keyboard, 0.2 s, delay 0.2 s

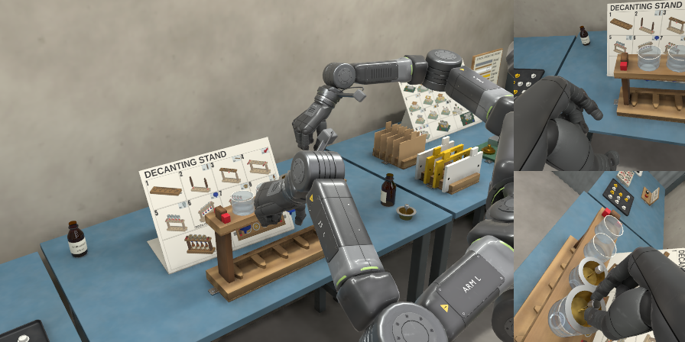R 122 602 1268, 0 100 -1, -83 0 -55, 1, tips 16 35 125, 16 57 126, 6 45 63, -10 43 56, -22 42 51. L 32 563 896, 19 91 38, 89 0 -45, 26, tips 15 -18 124, 15 -75 126, 6 -43 74, -10 -41 66, -22 -39 59. Base. Camera 910, -2 45 89, 100 4 0

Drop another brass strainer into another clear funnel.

R> d1 f9 w1 j1 x1 L> x1
